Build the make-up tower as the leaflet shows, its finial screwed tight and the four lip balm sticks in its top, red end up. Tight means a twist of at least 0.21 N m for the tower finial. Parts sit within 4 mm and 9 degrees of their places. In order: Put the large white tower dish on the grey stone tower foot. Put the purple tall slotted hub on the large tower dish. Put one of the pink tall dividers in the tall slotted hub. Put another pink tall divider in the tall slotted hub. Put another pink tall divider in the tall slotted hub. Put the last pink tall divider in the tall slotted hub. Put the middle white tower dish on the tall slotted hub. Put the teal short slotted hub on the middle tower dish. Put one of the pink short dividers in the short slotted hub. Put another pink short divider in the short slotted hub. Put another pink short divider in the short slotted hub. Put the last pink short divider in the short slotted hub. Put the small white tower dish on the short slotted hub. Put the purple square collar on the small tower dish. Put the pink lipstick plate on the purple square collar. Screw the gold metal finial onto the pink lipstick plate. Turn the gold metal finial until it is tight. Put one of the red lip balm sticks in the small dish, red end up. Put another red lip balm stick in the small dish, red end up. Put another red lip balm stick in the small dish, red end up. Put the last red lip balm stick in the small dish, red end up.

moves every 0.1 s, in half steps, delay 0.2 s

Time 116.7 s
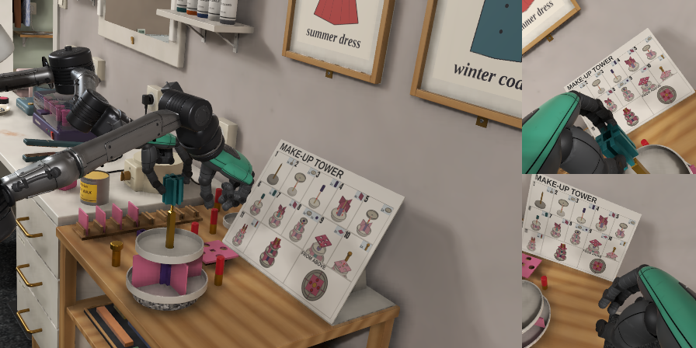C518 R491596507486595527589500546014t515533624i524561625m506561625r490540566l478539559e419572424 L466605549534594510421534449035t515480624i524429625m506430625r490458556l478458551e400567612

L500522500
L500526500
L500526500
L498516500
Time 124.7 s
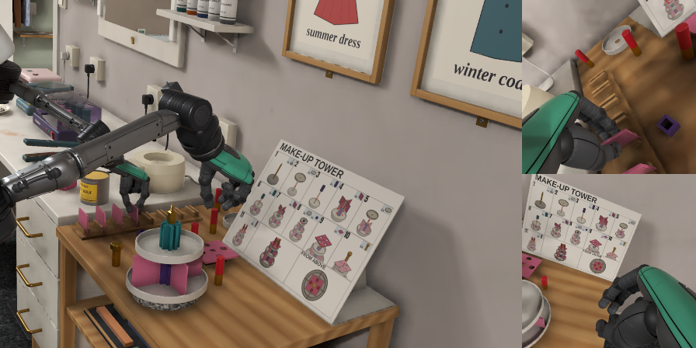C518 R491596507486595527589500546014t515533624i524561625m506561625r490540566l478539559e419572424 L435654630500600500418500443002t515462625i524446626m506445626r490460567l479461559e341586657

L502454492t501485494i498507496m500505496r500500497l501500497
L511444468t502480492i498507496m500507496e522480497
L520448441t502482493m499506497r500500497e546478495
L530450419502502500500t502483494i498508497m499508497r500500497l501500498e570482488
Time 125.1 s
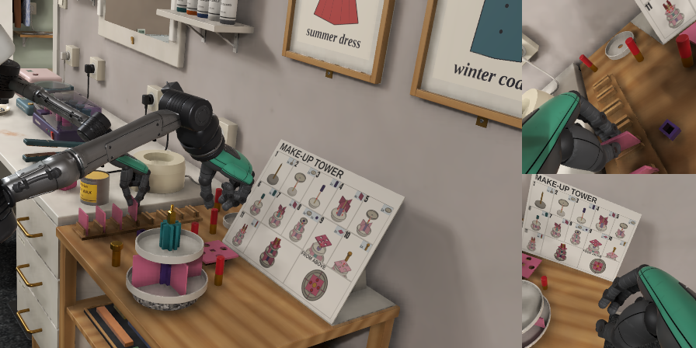C518 R491596507486595527589500546014t515533624i524561625m506561625r490540566l478539559e419572424 L435648629500600500418500443000t515462624i524448626m506446624r490460565l479461558e341585658

L533452411502502498500i498509496r500500497l501500498e579482482
L535452407i498510496r500500497l500500498e585480475
L533452407502502498500r500500497l500500498e587478467
L533452405e587480461
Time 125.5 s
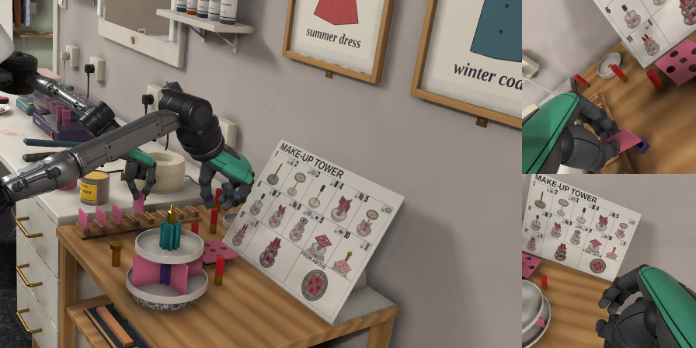C518 R491596507486595527589500546014t515533624i524561625m506561625r490540566l478539559e419572424 L441638611501600501417501444000t515461624i524447626m506446625r490460561l480461555e354581655

L533450405500502498500t503483494i497509497m499509496r500499497l500499498e583474454
L533454407
L533452407502502498500
L533454407502502498500
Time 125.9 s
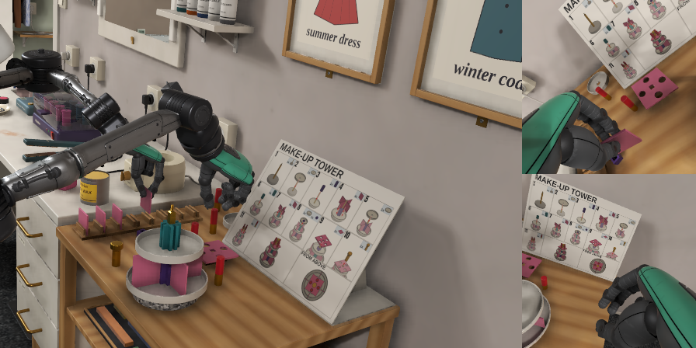C518 R491596507486595527589500546014t515533624i524561625m506561625r490540566l478539559e419572424 L448627591502600502417503445000t515461624i524447626m506446625r490460558l479460553e372576647

L533452407r499499499l500499499e566472432
L533452409500502498500e560470426
L531458413e552476426
L528478429500502496500r500498499l500499499
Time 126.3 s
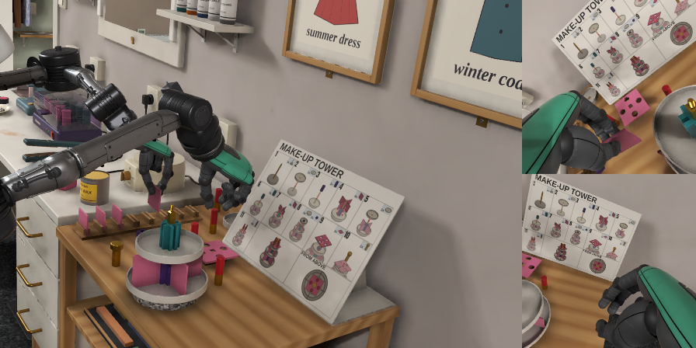C518 R491596507486595526589500546014t515533624i524561625m506561625r490540566l478539559e419572424 L455618571503600502416504446000t515461624i524447626m506447625r490459557l478459552e388571633

L522500449
L513506474
L506502494500500500500
L500500502
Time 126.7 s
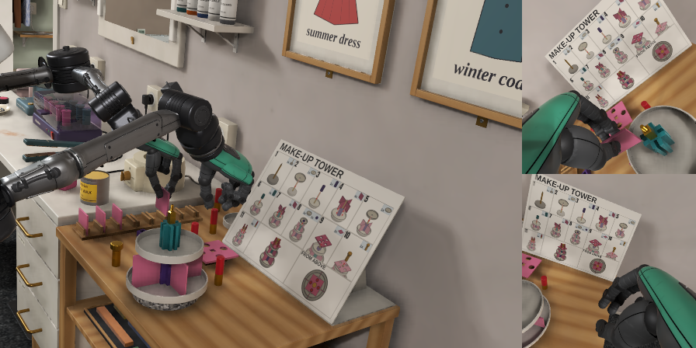C518 R491596506486595527589500546014t515533624i524561625m506561625r490540566l478539559e419572424 L461614557504600503416505446000t515461624i524447626m506447625r490457556l478458551e397568620

hold
hold
hold
L500500502498502498500
L500502504496502496500
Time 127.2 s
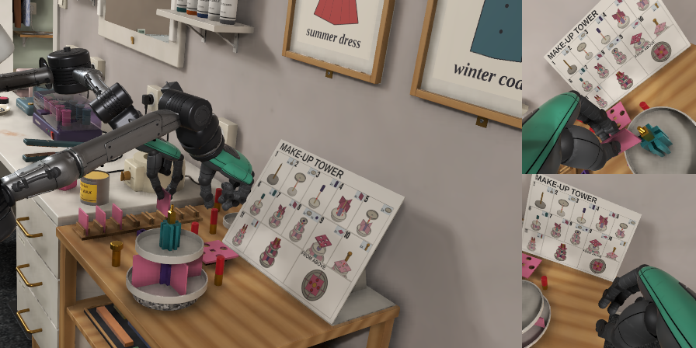C518 R491596507486595527589500546014t515533624i524561625m506561625r490540566l478539559e419572424 L461614557504600503416505446000t515461624i524447626m506447625r490457556l478458550e397568619

L498504504498502496500
L498508500
L500516500
L500520500
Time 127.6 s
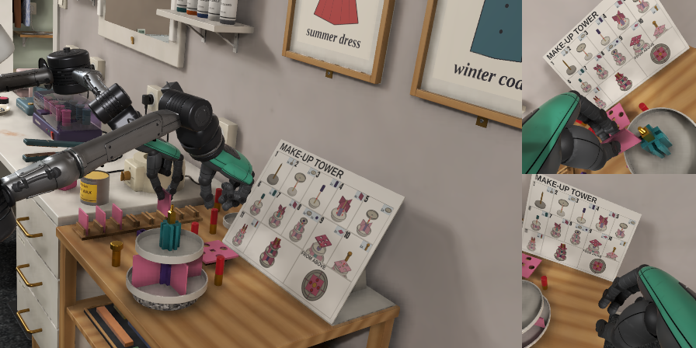C518 R491596507486595527589500546014t515533624i524561625m506561625r490540566l478539559e419572424 L461615558506600501415506447000t515461624i524447626m506447625r490457556l478458550e397569620

L500512500
hold
hold
hold
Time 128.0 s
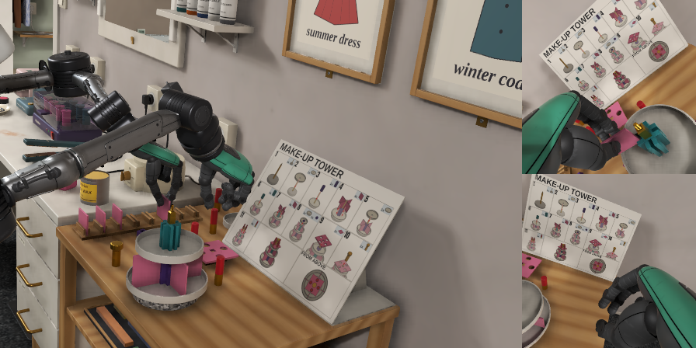C518 R491596507486595527589500546014t515533624i524561625m506561625r490540566l478539559e419572424 L461618558506600501415506448000t515461624i524447626m506447625r490457556l478458550e397571620

L500518498
L502538498
L502544496e504514498
L502538496
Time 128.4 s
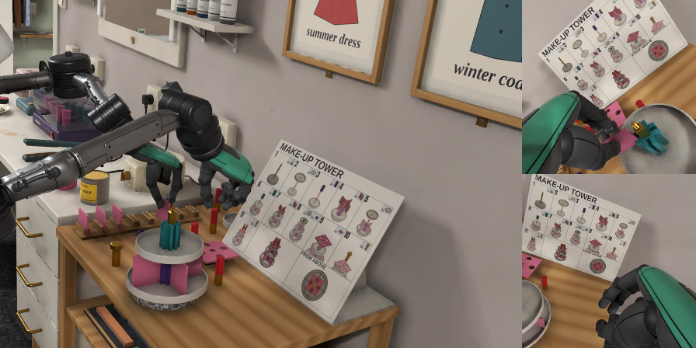C518 R491596507486595527589500546014t515533624i524561625m506561625r490540566l478539559e419572424 L461621558507600501415506447000t515461624i524447626m506447625r490457556l478458550e397571620

L502528498
L500522500
L498512500
hold
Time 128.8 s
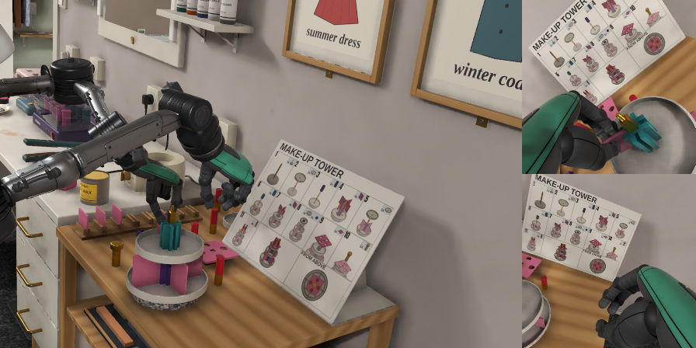C518 R491596507486595527589500546014t515533624i524561625m506561625r490540566l478539559e419572424 L462628557506600501415506447000t515461624i524447626m506447625r490457556l478458550e398575620

L500500500
Lt502484494i497510496m500509495
hold
hold
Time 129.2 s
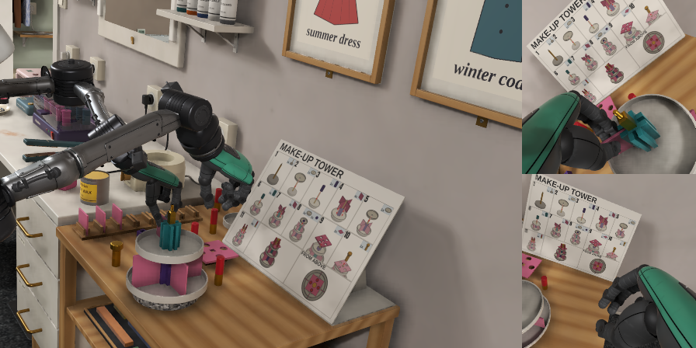C518 R491596507486595527589500546014t515533624i524561625m506561625r490540566l478539559e419572424 L462629557507600501415506447000t515461624i524447626m506447625r490457556l478458550e398575620

L500502500
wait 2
Lt502488496i499507497m499506497
Lt501496499i500502499m499502499
Lt500501500i500499500m500499500
Lt500501500i499499500m500499500
Lt500502500i499498500m500498500
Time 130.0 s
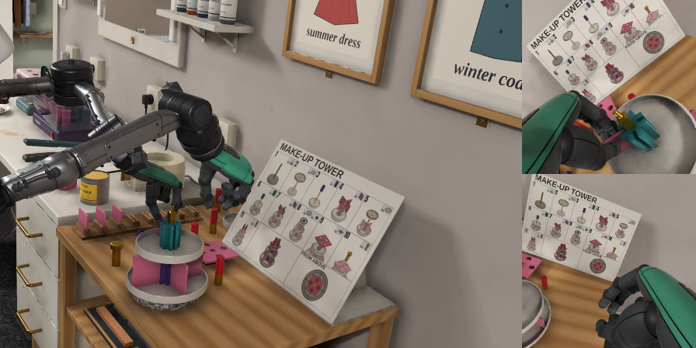C518 R491596507486595527589500546014t515533624i524561625m506561625r490540566l478539559e419572424 L462629557507600501415506447001t516462625i524446626m507446625r490457556l478458550e398575620

Lt500502500i499498500m500498500
Lt500505500i500493500m500494500r500501501l500501501
Lt500506500i500492500m500493500r500501502l501503503
Lt500504499i501494499r500502506l500501504
Lt500502500r500501504l501502504
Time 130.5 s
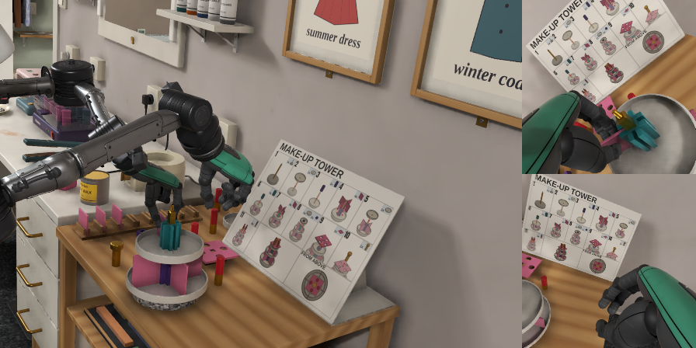C518 R491596507486595527589500546014t515533624i524561625m506561625r490540566l478539559e419572424 L462630557506600501415506447007t515465625i523443626m507443625r490457556l478458551e398576620

L500494500m499499500r500503504l501501505
L500470500r500502504
L498448504
L485452526502500504500l500500502e483470521
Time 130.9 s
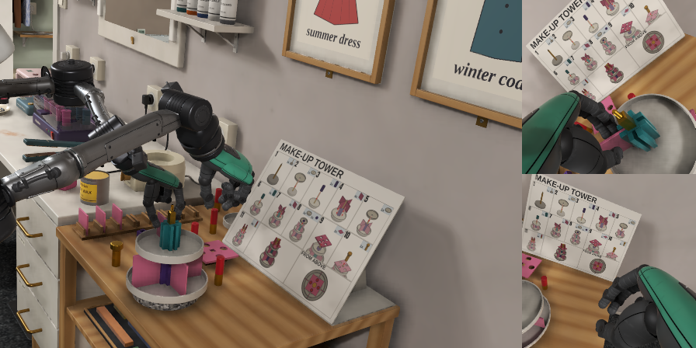C518 R491596507486595527589500546014t515533624i524561625m506561625r490540566l478539559e419572424 L462629557506600501415506447017t515469624i524437625m507438625r490459561l479461556e398575620

L470470555504498506500r500499501
L458490575506498506500r500499501
L453506585506498508500r500499501
L451514588506498510500
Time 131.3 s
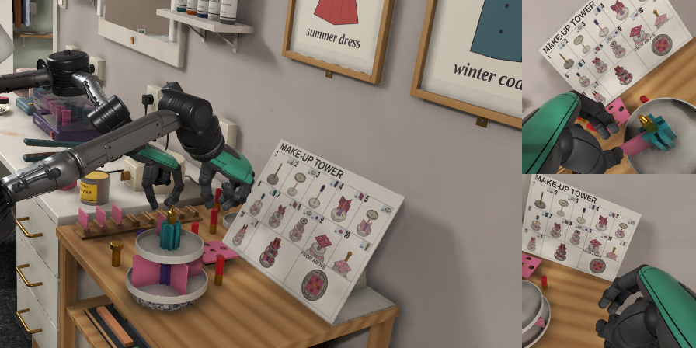C518 R491596506486595527589500546014t515533624i524561625m506561625r490540566l478539559e419572424 L459621563505600503415505447017t515469625i524437625m506437625r490461565l479461559e395571624

L453518587508498510500r500500501e444504558
L453524585508498508500e440502554
L452528583508498508500e439506548
L452532583508498510500e437514546
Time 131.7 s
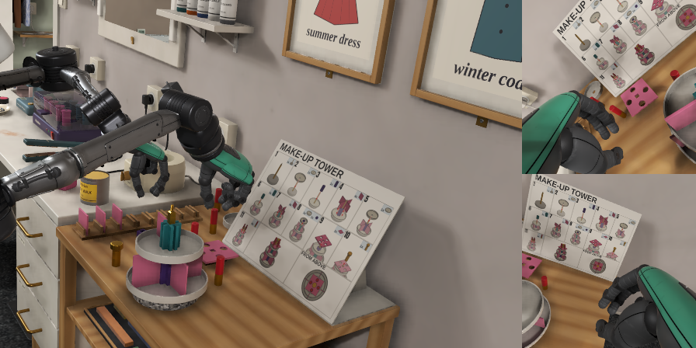C518 R491596507486595527589500546014t515533624i524561625m506561625r490540566l478539559e419572424 L449623582499600508416504446017t515469625i524437625m506437625r490460566l479461559e383572638

L454538583506496510500e435516542
L456544581506496508500
L458544577508498508500
L456546577508498508500
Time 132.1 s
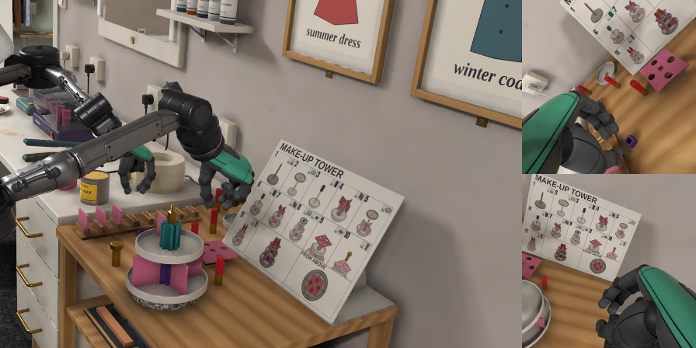C518 R491596507486595527589500546014t515533624i524561625m506561625r490540566l478539559e419572424 L438630600493599513417501445017t515469625i524437625m506437625r490460566l479461559e369574648

L458546575506498508500
L464540565506498506500e446512516
L471530549506498506500
L485516524
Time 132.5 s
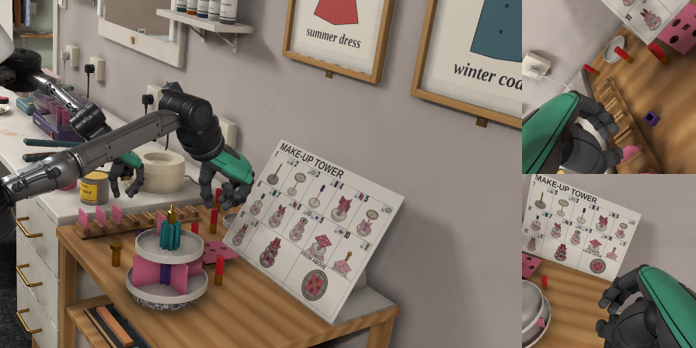C518 R491596507486595527589500546014t515533624i524561625m506561625r490540566l478539559e419572424 L430640617488598518417500444017t515469625i524437625m506437625r490460566l479461559e355579655

L496504508
hold
hold
L500516500
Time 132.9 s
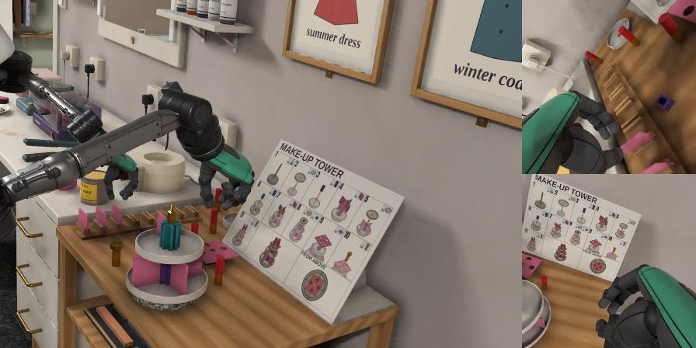C518 R491596507486595527589500546014t515533624i524561625m506561625r490540566l478539559e419572424 L426644624485597520418499443017t515469625i524437625m506437625r490460566l479461559e349580656

L500532500
L500536500500502500500
L500532500
L498530500
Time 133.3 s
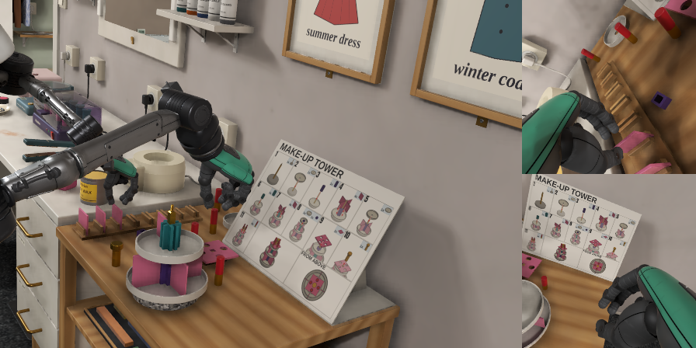C518 R491596507486595527589500546014t515533624i524561625m506561625r490540566l478539559e419572424 L426648624485597520418499443017t515469625i524437625m506437625r490460566l479461559e350581656

L498528500
L500518500
hold
hold
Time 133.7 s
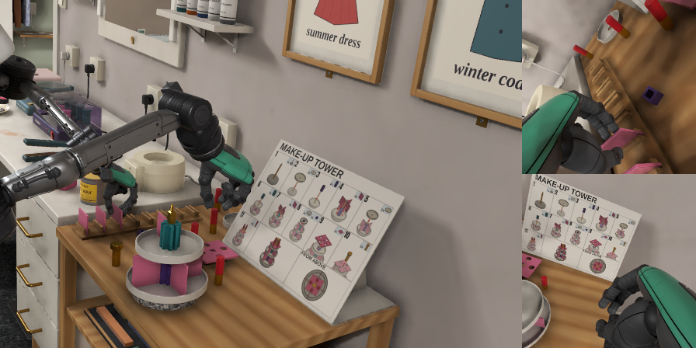C518 R491596507486595527589500546014t515533624i524561625m506561625r490540566l478539559e419572424 L426655624485597520417499444017t515469625i524437625m506437625r490460566l479461559e351584656

hold
Lt500494499i500504500m500504500
hold
Lt500495500m500505500
Lt500497500i500504500m500505500
Lt500497500i500504500m500505500
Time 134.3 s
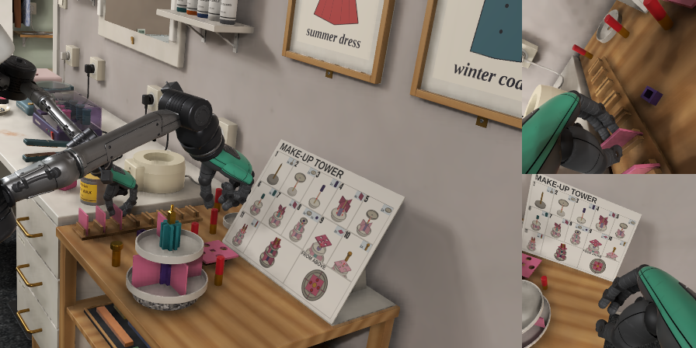C518 R491596507486595527589500546014t515533624i524561625m506561625r490540566l478539559e419572424 L426655623485597520417499444010t515465624i524440625m506440625r490460566l479461559e351584656

Lt500496500i500504500m500505500
Li500504500m500505500
Lt500501500i500504500m500500499
Lt500499499i500502500m500501499
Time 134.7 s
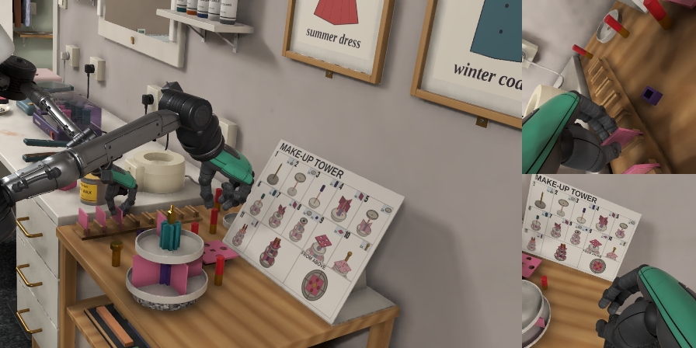C518 R491596507486595527589500546014t515533624i524561625m506561625r490540566l478539559e419572424 L426655623485597520417499444002t515462624i524444625m506445625r490460566l479461559e351584656

Lt500491497i499502499m500504498r500500499
Lt501484495i499504498m499507497r500500497l500499498
Lt502481493i498506497m499509496l501500497
L500486500i498507497r500500497l501499497
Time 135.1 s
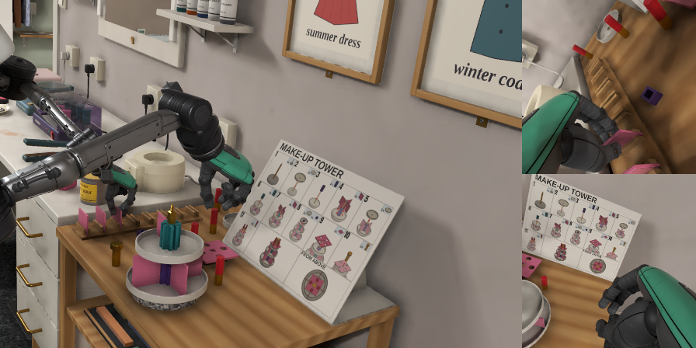C518 R491596507486595527589500546014t515533624i524561625m506561625r490540566l478539559e419572424 L426655623485597520417499444001t515463624i524446625m506446625r490460566l479461559e351584656

L500464498r500500497l501499497
L508450490500506498500t502484494r500500497e498478500
L519454473500518498500r500500497l500500498e508476498
L531464457500528500500r500500497l500500498
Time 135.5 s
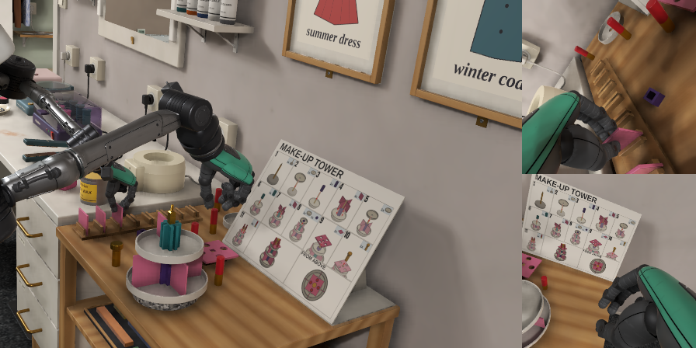C518 R491596507486595527589500546014t515533624i524561625m506561625r490540566l478539559e419572424 L426652623485597520417499444000t515460624i523446625m506447625r490460562l479460556e351583656

L537470451500534500500
L538472449498536500500r500499498l500499498
L538472449498536498500
L538472449500536498500
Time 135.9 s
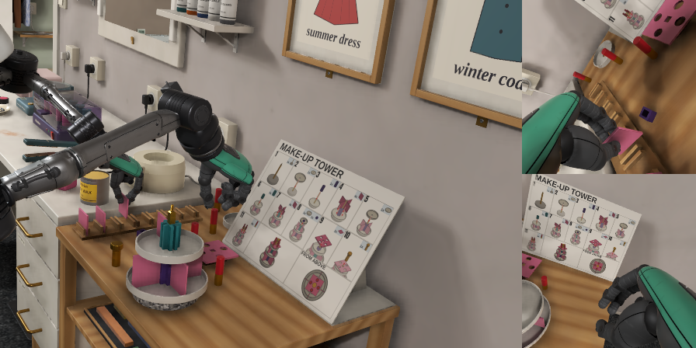C518 R491596507486595527589500546014t515533624i524561625m506561625r490540566l478539559e419572424 L432643616490597523408500460000t515460624i523446625m506447625r490460559l479460553e354579655

L538472449500536498500t501484494r499499499l500499499e528484489
L538472447498536498500e526482489
L538472449498536498500e526488489
L538472449500538498500r500499499e528490487
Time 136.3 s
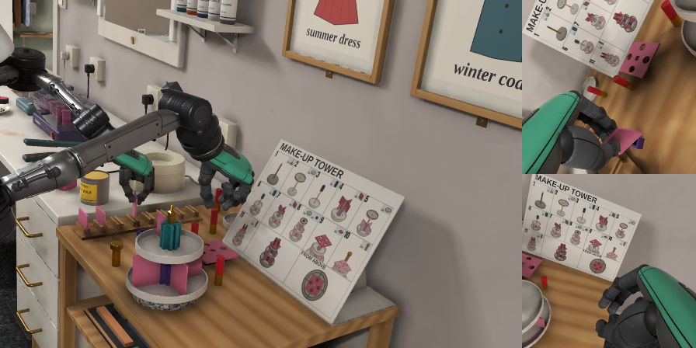C518 R491596507486595527589500546014t515533624i524561625m506561625r490540566l478539559e419572424 L440638605497597524401500486000t515460624i523446625m506447625r490459557l479459552e360577653

L538472449500536498500e526486487
L538470449498536496500
L538472449498536498500
L538474449498536498500
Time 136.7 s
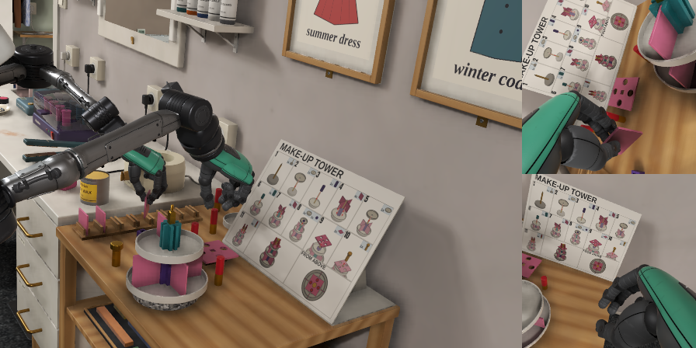C518 R491596507486595527589500546014t515533624i524561625m506561625r490540566l478539559e419572424 L449632593504597524401501513000t515460624i523446625m506447625r490458556l478458551e367574650

R500500500 L540472449498536498500
L539472451498536498500
L537472451500536498500e531488477
L538472449500536498500
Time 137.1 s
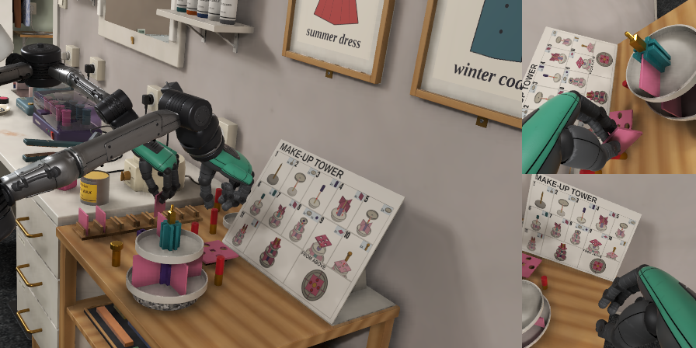C518 R491596507486595527589500546014t515533624i524561625m506561625r490540566l478539559e419572424 L458626582511597520408503539000t515460624i523446625m506447625r490458556l478458551e373572646

L538472449498536498500
L538472449498536498500m499509495r500499499
L539472451498536496500
L539474451498536496500
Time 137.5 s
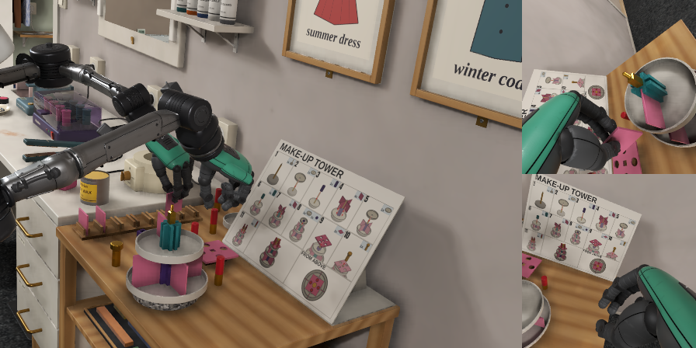C518 R491596507486595527589500546014t515533624i524561625m506561625r490540566l478539559e419572424 L466620571517597516422503562000t515460624i523446625m506447625r490458556l478458551e381571640

L539474453500536498500
L527482455500530498500e535506463
L505498460500522498500e517502479
L493506474500512498500
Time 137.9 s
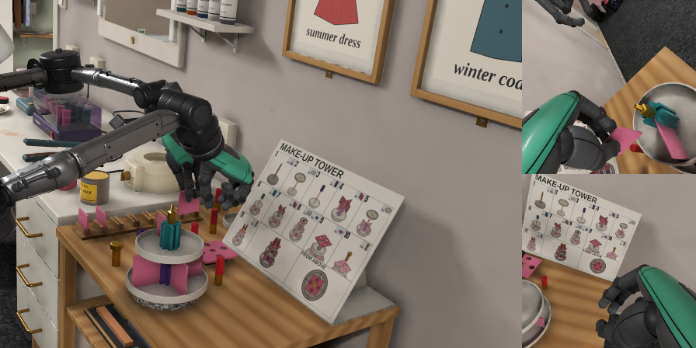C518 R491596507486595527589500546014t515533624i524561625m506561625r490540566l478539559e419572424 L475614560522597510441505581000t515460624i523446625m505447625r490457556l478458551e389573632

L492504488
hold
hold
hold
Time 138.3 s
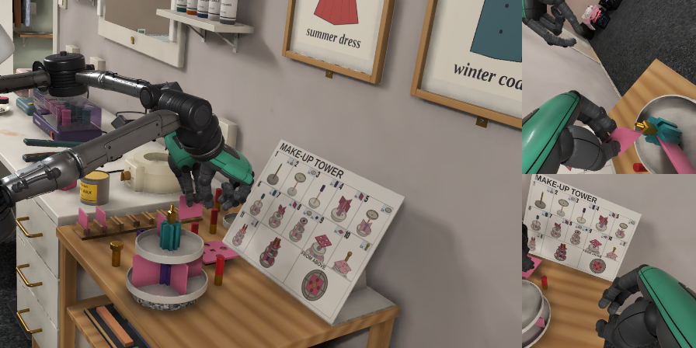C518 R491596507486595527589500546014t515533624i524561625m506561625r490540566l478539559e419572424 L475615554524597508450505587000t515460624i523446625m505447625r490457556l478458551e392573629

L500500500502504500500
L500500498502510502500
L500500498504512502500
L500502498504510502500
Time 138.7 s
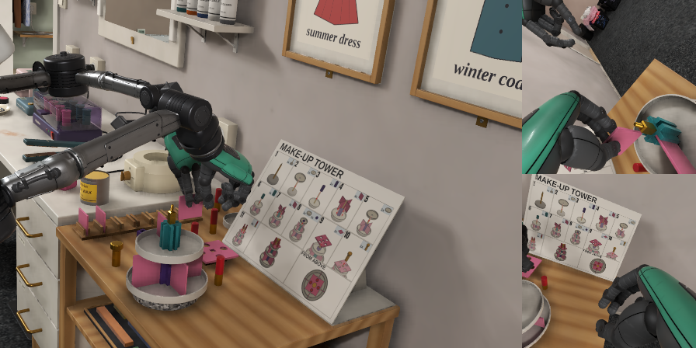C518 R491596507486595527589500546014t515533624i524561625m506561625r490540566l478539559e419572424 L475615554524597508452505588000t515460624i523446625m505447625r490457556l478458551e392573629

L500504500t500485494m500509495
L500508500
L500514500
L498520500
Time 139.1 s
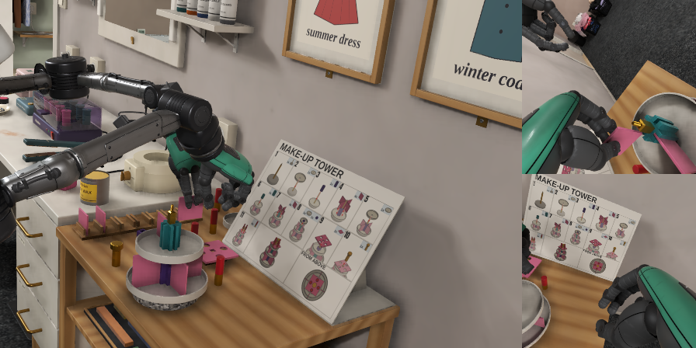C518 R491596507486595527589500546014t515533624i524561625m506561625r490540566l478539559e419572424 L475615554523597508457503590000t515461624i523446625m506447625r490457556l478458551e393574628

hold
L500504500
hold
hold
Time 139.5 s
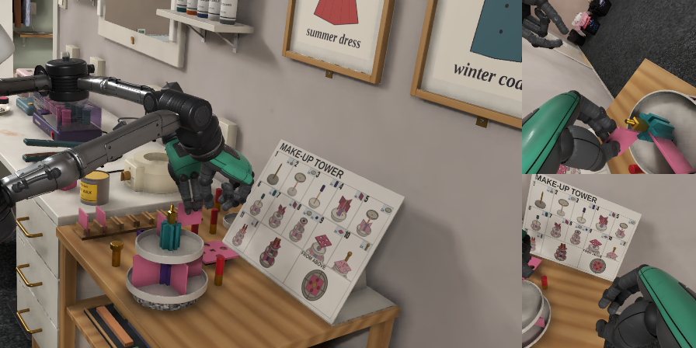C518 R491596507486595527589500546014t515533624i524561625m506561625r490540566l478539559e419572424 L475619554523597508457503590000t515461624i523446625m506447625r490457556l478458551e393576628

L498518498
L496536498
L496542498
L498538498
L498532498e498508502
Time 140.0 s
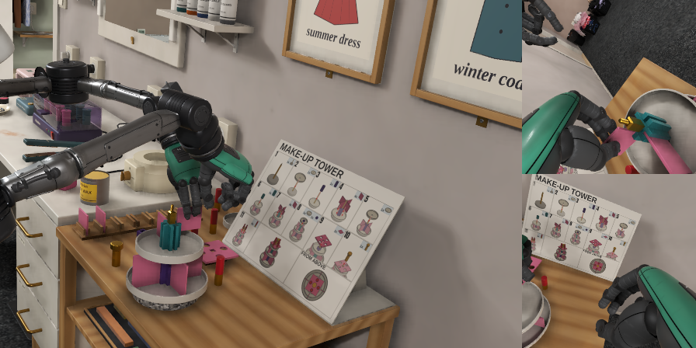C518 R491596507486595527589500546014t515533624i524561625m506561625r490540566l478539559e419572424 L475622553523597508457503590000t515461624i523446625m506447625r490457556l478458551e393578628

L498522498
L500510500
hold
hold
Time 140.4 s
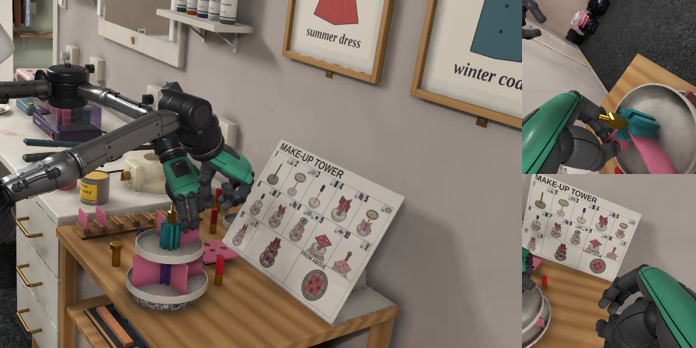C518 R491596507486595527589500546014t515533624i524561625m506561625r490540566l478539559e419572424 L474629553523597508457503590000t515461624i523446625m506447625r490457556l478458551e393580628

Rt500499500i500501500m500501500 Lt500492498i500504499m500505498
Lt500501500i500501500m500501500
Li500499500m500499500
Rt500499500i500501500 Lt500501500i499498500m500498500
Lt500501500i500497500m500497500
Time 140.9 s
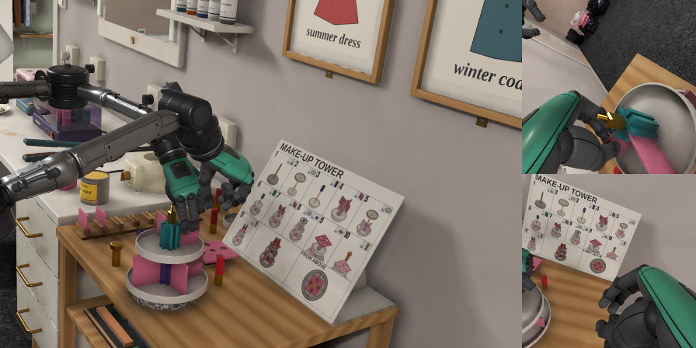C518 R491596507486595527589500546015t515532624i524561625m506562626r490540566l478539559e419572424 L474630553523597508457503590000t515462624i524446625m506447625r490457556l478458551e393580628

Lt500502500i500497500m500497500
Lt500505500i500495500m500494500r500501504l500502502
Lt500504500i500496500l501503503
Lr500502507l501502505
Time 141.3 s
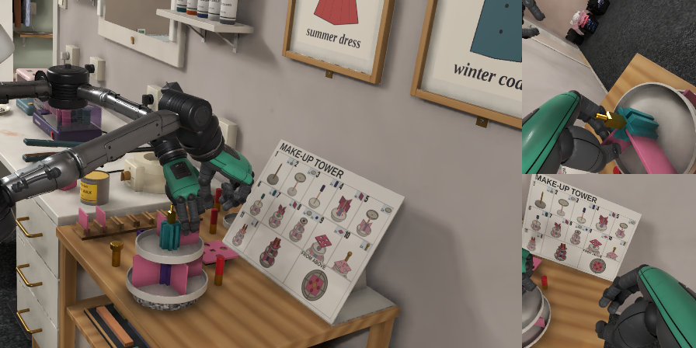C518 R491596507486595527589500546016t515531624i524562625m506562626r490540566l478539559e419572424 L474630553523597508457503590005t515464624i523443625m506444625r490457556l478458551e393580628

Li501499500l500500504
R490504514 Lm500499500r500500504l500500503
R473510539 Lr500500502
R458518561500498500500 L498484500r500500502l501501502
